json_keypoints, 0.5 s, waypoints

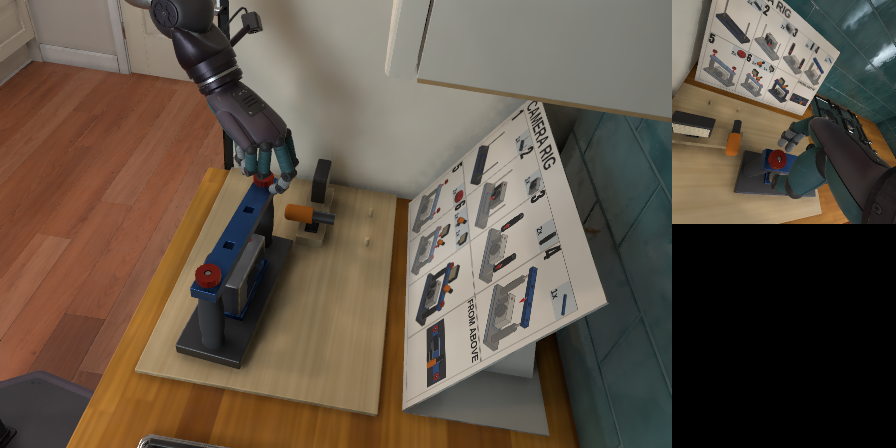R 500 289 167, 0 0 -100, 98 -22 0, 39, tips 15 20 124, 24 74 125, 6 74 125, -10 41 65, -21 39 59. Camera 753 -267 643, -18 72 -68, 94 33 10
{"arm": {"points": [499.8, 288.7, 286.7, 471.0, 295.3, 166.6, 528.9, 282.1, 166.7], "thumb": [15.1, 19.8, 124.0], "index": [23.7, 74.1, 125.0], "middle": [6.2, 74.2, 125.4], "ring": [-10.0, 40.8, 64.9], "little": [-21.4, 39.1, 59.1]}}

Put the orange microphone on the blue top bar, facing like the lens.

{"arm": {"points": [509.4, 299.8, 318.5, 489.4, 302.0, 198.3, 531.6, 297.1, 198.7], "thumb": [15.7, 27.7, 122.9], "index": [23.2, 69.0, 124.5], "middle": [6.2, 68.7, 124.3], "ring": [-10.0, 39.9, 65.9], "little": [-21.5, 39.2, 58.7]}}
